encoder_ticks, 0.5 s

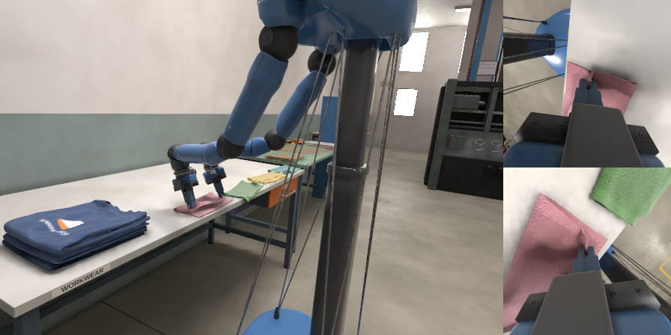R joints -21 21 63 -8 -103 60, 461 -104 836, -28 -24 -93, -59 -72 37, 4. L joints -13 22 61 5 -104 105, 464 108 836, -37 0 -93, 93 2 -37, 5. Torso joints 780. Base. Camera -318 1075 1266, 46 -86 -20, -87 -48 7
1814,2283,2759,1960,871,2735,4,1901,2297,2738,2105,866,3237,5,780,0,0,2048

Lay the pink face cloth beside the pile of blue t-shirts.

1814,2284,2757,1960,870,2735,20,1902,2300,2733,2106,866,3237,20,780,0,0,2048
